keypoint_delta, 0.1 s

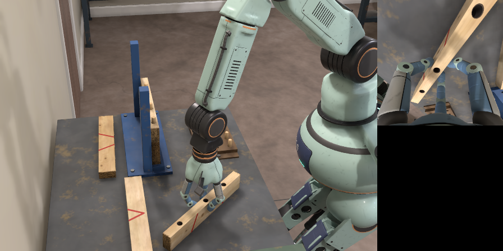R 47 833 890, 0 100 0, -78 0 63, 27, tips 0 -23 147, 17 13 146, -16 13 146. Base. Camera 876, 1 56 83, 100 -1 0

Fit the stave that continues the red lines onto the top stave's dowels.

R500490500485501512513501490t500514494i491492495m508490495 B500500500
